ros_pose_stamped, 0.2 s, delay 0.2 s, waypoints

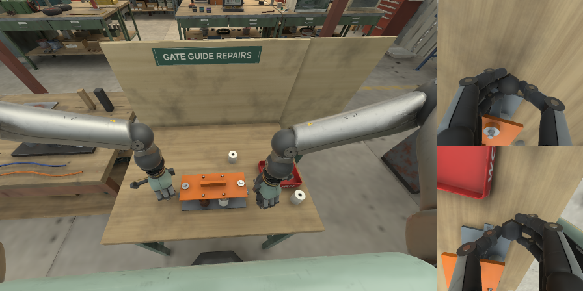R 369 -191 906, 0 0 -100, -95 -32 0, 32, tips 0 -22 145, 23 17 145, 0 27 147, -23 18 145. L 420 192 905, 0 1 -100, 95 32 0, 32, tips 0 23 144, 23 -15 145, 0 -26 148, -23 -16 145. Base. Camera 132 -5 1523, 64 -4 -77, -6 -100 0
right_pose: {position: {x: 0.3687, y: -0.1906, z: 0.9063}, orientation: {x: -0.814, y: 0.582, z: 0.000, w: 0.003}}
right_gripper: {position: 0.0315}
right_thumb: {thumb_x: 0.0000, thumb_y: -0.0220, thumb_z: 0.1446}
right_index: {index_x: 0.0230, index_y: 0.0171, index_z: 0.1449}
right_middle: {middle_x: 0.0000, middle_y: 0.0272, middle_z: 0.1471}
right_ring: {ring_x: -0.0230, ring_y: 0.0176, ring_z: 0.1449}
left_pose: {position: {x: 0.4200, y: 0.1916, z: 0.9046}, orientation: {x: -0.585, y: -0.811, z: -0.004, w: 0.005}}
left_gripper: {position: 0.0315}
left_thumb: {thumb_x: 0.0000, thumb_y: 0.0230, thumb_z: 0.1441}
left_index: {index_x: 0.0230, index_y: -0.0147, index_z: 0.1449}
left_middle: {middle_x: 0.0000, middle_y: -0.0262, middle_z: 0.1475}
left_ring: {ring_x: -0.0230, ring_y: -0.0165, ring_z: 0.1454}
base: {forward: 0.0000, left: 0.0000, turn_left: 0.000}

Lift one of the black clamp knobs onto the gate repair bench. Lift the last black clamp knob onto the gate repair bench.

right_pose: {position: {x: 0.3649, y: -0.1969, z: 0.8868}, orientation: {x: -0.708, y: 0.706, z: 0.001, w: 0.002}}
right_gripper: {position: 0.0172}
right_thumb: {thumb_x: 0.0000, thumb_y: -0.0144, thumb_z: 0.1422}
right_index: {index_x: 0.0230, index_y: 0.0175, index_z: 0.1450}
right_middle: {middle_x: 0.0000, middle_y: 0.0143, middle_z: 0.1442}
right_ring: {ring_x: -0.0230, ring_y: 0.0159, ring_z: 0.1444}
left_pose: {position: {x: 0.4203, y: 0.1983, z: 0.8854}, orientation: {x: -0.710, y: -0.704, z: -0.004, w: 0.004}}
left_gripper: {position: 0.0172}
left_thumb: {thumb_x: 0.0000, thumb_y: 0.0152, thumb_z: 0.1419}
left_index: {index_x: 0.0230, index_y: -0.0146, index_z: 0.1450}
left_middle: {middle_x: 0.0000, middle_y: -0.0152, middle_z: 0.1448}
left_ring: {ring_x: -0.0230, ring_y: -0.0154, ring_z: 0.1450}
base: {forward: 0.0000, left: 0.0001, turn_left: 0.000}
